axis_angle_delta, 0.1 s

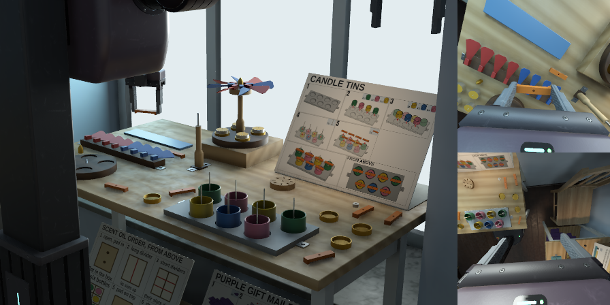R 393 -473 494, 0 0 -100, 0 -100 0, 110. L 580 454 141, 0 0 -100, 41 -91 0, 70. Base. Camera -787 -1080 665, 71 63 -31, 66 -75 0

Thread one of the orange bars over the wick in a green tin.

right position: 0.0 0.0 0.0
left position: -0.5 -5.1 0.0; rotation: 0.00 0.02 -1.00 2.5; gripper: 6.6
base: 0.0 0.0 0.0
